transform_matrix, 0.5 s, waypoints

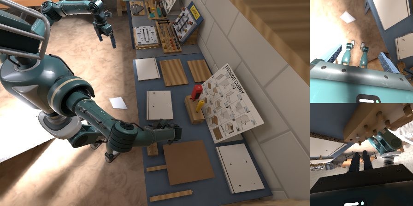R 225 -493 907, -4 77 -63, -100 -5 0, 12. L 452 6 1140, 0 0 -100, 0 -100 0, 110. Base. Camera -32 -716 1712, 43 31 -85, 59 -81 1
right matrix: 0.036 -0.999 -0.039 0.225 -0.630 -0.053 0.775 -0.493 -0.776 -0.003 -0.631 0.907; gripper: 0.012
left matrix: 1.000 0.000 0.000 0.452 0.000 -1.000 0.000 0.006 0.000 0.000 -1.000 1.140; gripper: 0.110
base: 0.000 0.000 0.000

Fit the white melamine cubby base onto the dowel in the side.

right matrix: 0.037 -0.999 -0.040 0.227 -0.629 -0.054 0.776 -0.511 -0.777 -0.004 -0.630 0.963
